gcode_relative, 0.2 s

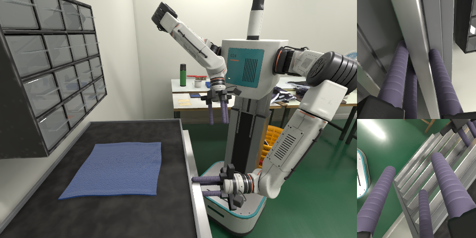R 462 74 1019, 34 38 -86, 57 64 51, 65. L 741 146 909, 70 -71 1, -1 1 100, 37. Camera 1112 405 1370, -68 -60 -43, -66 75 0

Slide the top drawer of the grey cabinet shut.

T2 G91 G1 X0.0 Y0.0 Z0.0 A0.0 B0.0 C0.0 S75.0
